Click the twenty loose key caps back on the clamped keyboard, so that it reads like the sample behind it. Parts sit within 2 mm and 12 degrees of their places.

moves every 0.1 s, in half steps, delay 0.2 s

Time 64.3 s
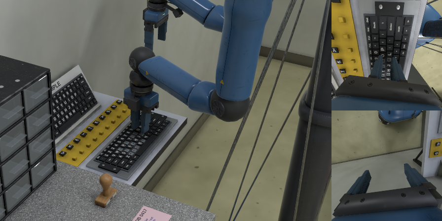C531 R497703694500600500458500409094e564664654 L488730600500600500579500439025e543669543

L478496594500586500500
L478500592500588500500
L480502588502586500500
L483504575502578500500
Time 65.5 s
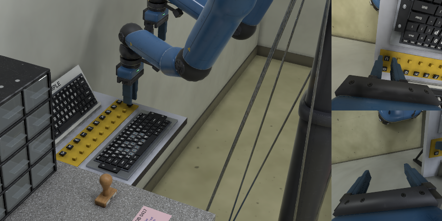C531 R497703694500600500458500409094e564664654 L478730640500600500458500409025e523660574

L500524500
L500518500
L500506500
L500502500
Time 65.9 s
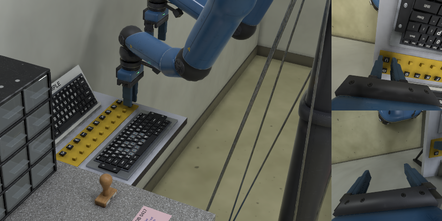C531 R497703694500600500458500409094e564664654 L478733640500600500458500409025e523660574

L500500500500500500490
hold
hold
hold
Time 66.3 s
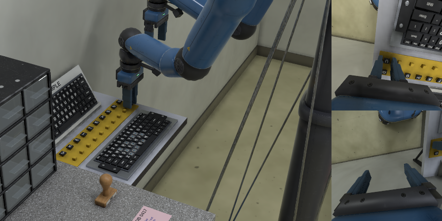C531 R497703694500600500458500409094e564664654 L478734640500600500459500409025e522660575

hold
hold
L500498500500500500497
L500492498
L502484494500500500508
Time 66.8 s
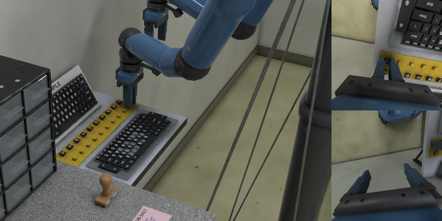C531 R497703694500600500458500409094e564664654 L478734640500600500459500409016e522660575

L504482474
L507484447
L507486423
L508490409
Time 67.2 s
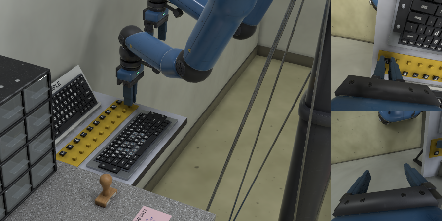C531 R497703694500600500458500409094e564664654 L479731637500600500459500409016e524661572

L510494405
L510498405
L510504407
L510508409
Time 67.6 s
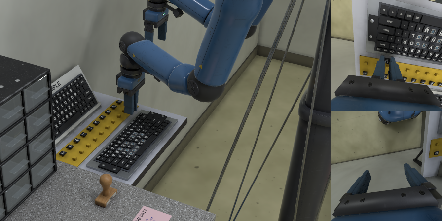C531 R497703694500600500458500409094e564664654 L480728619500600501459501409016e532667557

L507508423
L506510439
L504508462
L501506482
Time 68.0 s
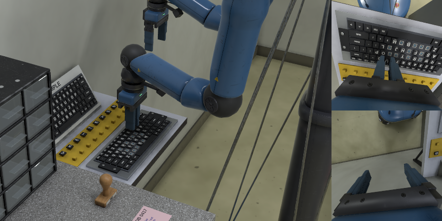C531 R497703694500600500458500409094e564664654 L482730599500600501459501409016e541669545

L500502494
hold
hold
hold
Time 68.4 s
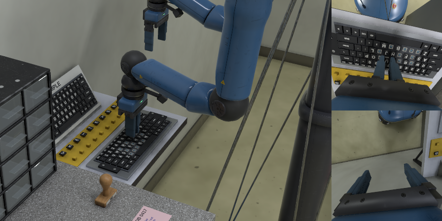C531 R497703694500600500458500409094e564664654 L483731593500600500458500409016e544669542

L500504500
L500510500
L500510500500502500500
L500506502500502500510
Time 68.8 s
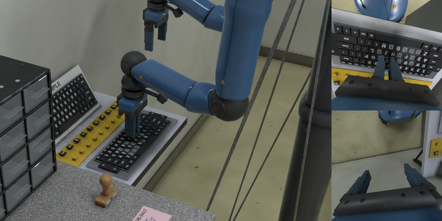C531 R497703694500600500458500409094e564664654 L483732593500600500459500409016e544669542

L500502502500500500509
L500500500
hold
hold
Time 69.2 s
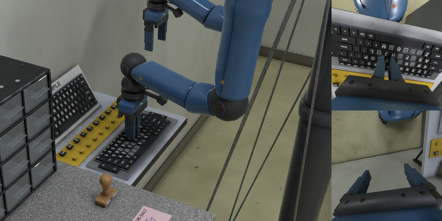C531 R497703694500600500458500409094e564664654 L483733594500600500458500409017e544669542

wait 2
L500494498
L498490494
L493494484
L491500479
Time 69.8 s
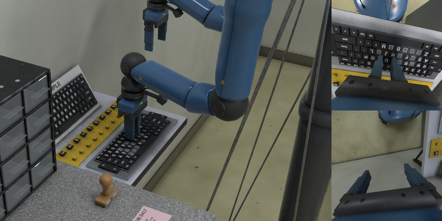C531 R497703694500600500458500409094e564664654 L483732593500600500458500409025e544669542

L495508484
L498512494
L500510500
hold
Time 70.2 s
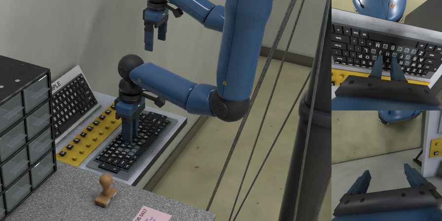C531 R497703694500600500458500409094e564664654 L481733590500600500458500409025e545669541

hold
hold
L500496500
L494488498
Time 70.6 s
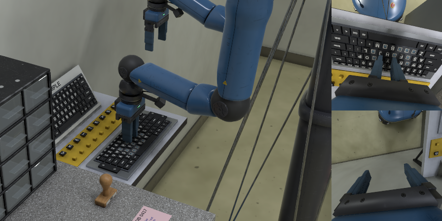C531 R497703694500600500458500409094e564664654 L481733590500600500458500409025e545669541

L473482488
L448480475
L426484465
L409490460
